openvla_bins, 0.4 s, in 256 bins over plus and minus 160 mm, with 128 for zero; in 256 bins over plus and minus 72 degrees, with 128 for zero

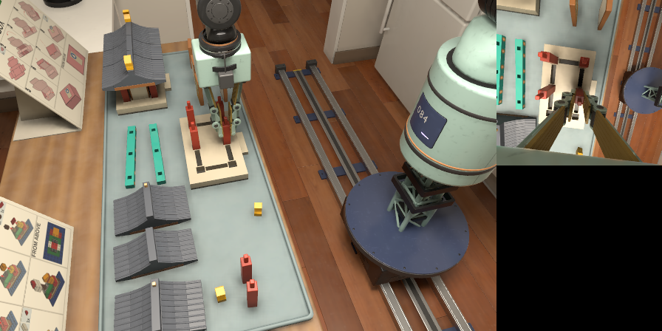R -59 -104 981, 0 64 76, 97 -18 14, 19. Camera 771, 0 -65 -76

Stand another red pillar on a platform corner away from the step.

128 128 128 128 128 128 58
